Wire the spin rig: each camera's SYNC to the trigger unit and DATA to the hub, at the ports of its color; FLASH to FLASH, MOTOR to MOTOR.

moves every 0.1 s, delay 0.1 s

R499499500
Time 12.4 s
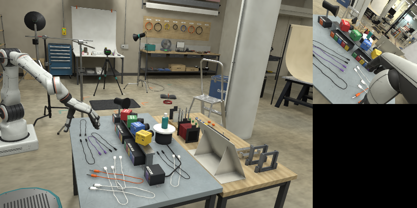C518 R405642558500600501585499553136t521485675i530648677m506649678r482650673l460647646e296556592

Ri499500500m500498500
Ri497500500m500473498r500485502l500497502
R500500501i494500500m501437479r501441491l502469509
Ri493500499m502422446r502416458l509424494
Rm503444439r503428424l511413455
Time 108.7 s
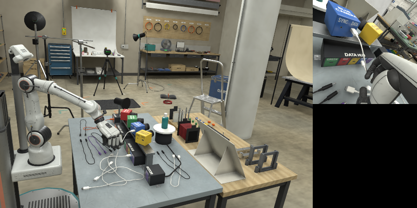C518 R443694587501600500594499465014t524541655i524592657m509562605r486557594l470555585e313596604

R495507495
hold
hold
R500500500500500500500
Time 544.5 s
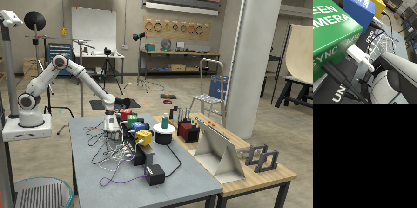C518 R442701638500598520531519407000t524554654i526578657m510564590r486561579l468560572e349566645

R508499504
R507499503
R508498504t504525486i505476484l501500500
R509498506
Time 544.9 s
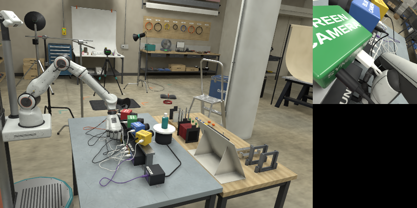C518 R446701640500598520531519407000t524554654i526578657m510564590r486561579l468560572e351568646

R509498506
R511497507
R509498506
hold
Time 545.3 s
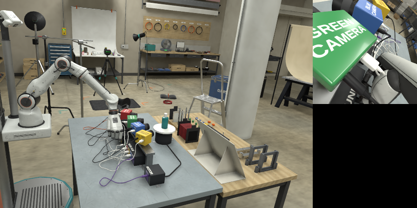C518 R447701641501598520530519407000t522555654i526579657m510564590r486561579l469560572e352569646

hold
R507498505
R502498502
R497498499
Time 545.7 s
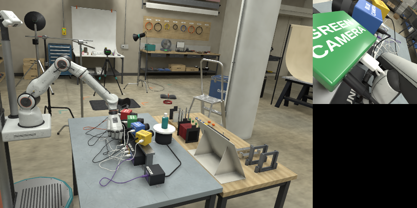C518 R448701641501598520530519407000t522555654i526579657m510564590r486561579l469560572e351568646

R497498499
hold
hold
hold
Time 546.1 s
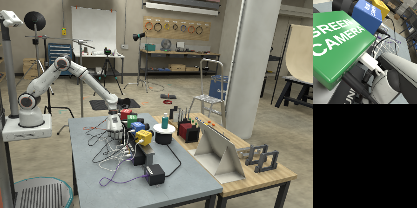C518 R447701641501598520531519407000t523554654i526579657m510564590r486561579l469560572e351568646

Rt504517491i504483489m500499503r500499502l501499502
Rt502502497i500498496m499499508r500499506l501497507
Rt501491501i499509499m499498512r500497512l502495509
Rt501489502i499511500m500499507r500498507l501497509
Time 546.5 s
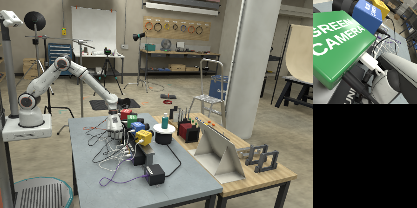C518 R447701641501598520531519407000t524553653i526581655m509562597r486559586l470556578e351568646

Rt500489502i498511501m500500503
Rt500493501i499504501m500500503r500500503
Rt500496500m500499505l500500502
Ri500498500
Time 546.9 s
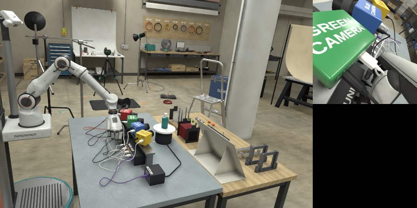C518 R447701641501598520531519407013t524541655i525590657m509561603r486558592l470555584e351568646

Rm500500503r500499502
R499497499t501501500
R498491497t501502499
R496483495t501503499
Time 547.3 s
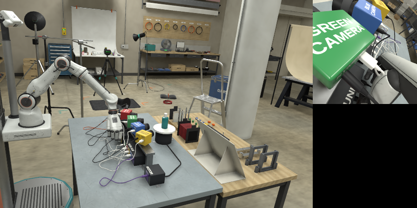C518 R446700640500598520531519407013t524541655i525589656m509561605r486557593l470555585e350567646

R489477493
R482473492t500503500
R480477492
R484484494
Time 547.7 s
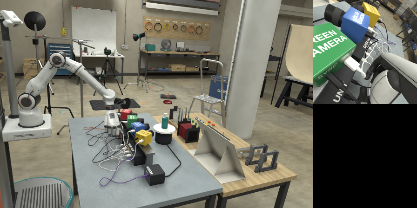C518 R440690637501598520531519407010t525544654i525589656m509561605r486557593l470555585e341561644

R492493497
R497497499
hold
R499499500
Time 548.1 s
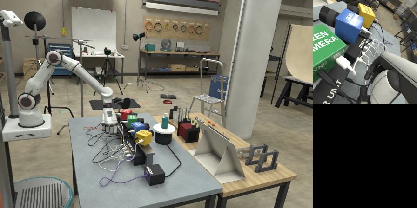C518 R438688637500598520531519407009t525545654i525589656m509561605r486557593l470555585e339559644

hold
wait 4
R496493492t499493500i499506500
R493487485t499488500i499511500
R490482480t498487502i498512502
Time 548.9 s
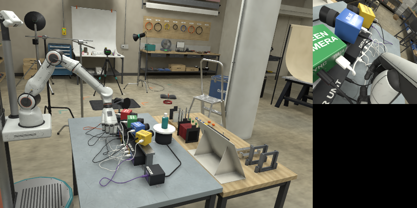C518 R437686635500598520531519407014t524541655i524592657m509561605r486557593l470555585e337558642

R489480478499500500500t499492502
R489475477497500500500
R489471476495500500500
R489468478493500500500
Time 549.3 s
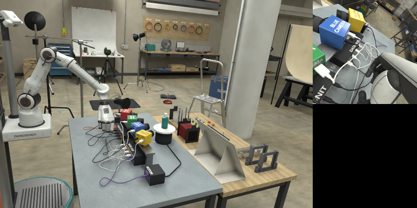C518 R432677625500598518531517406029t523531656i523602658m509561606r486557593l470555585e328553640

R489467478492500500500
R489467478491500500500
R489467478491500500500
R491473483493500500500
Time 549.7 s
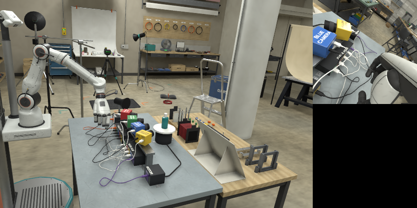C518 R427663615501600506531506405030t523531656i523602658m509561606r486557593l470555585e319550639

R494481488495500500500
R497491494
hold
hold
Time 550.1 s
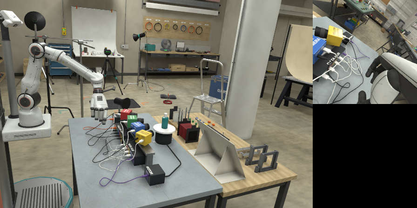C518 R425656610501600500531500405030t523531657i523602658m509561606r486557593l470555585e316549639

hold
hold
R499499500
hold
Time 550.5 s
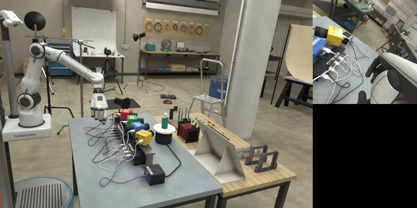C518 R425656610500600500531500405030t523531656i523602658m509561606r486557593l470555585e316549639

hold
hold
hold
hold
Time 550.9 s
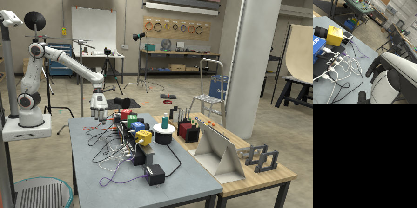C518 R425656610500600500531500405030t523531657i523602658m509561606r486557593l470555585e316549639

hold
hold
hold
hold
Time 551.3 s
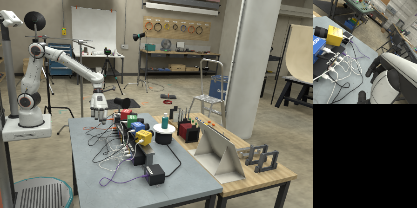C518 R425656610500600500531500405030t523531656i523602658m509561606r486557593l470555585e316549639

done
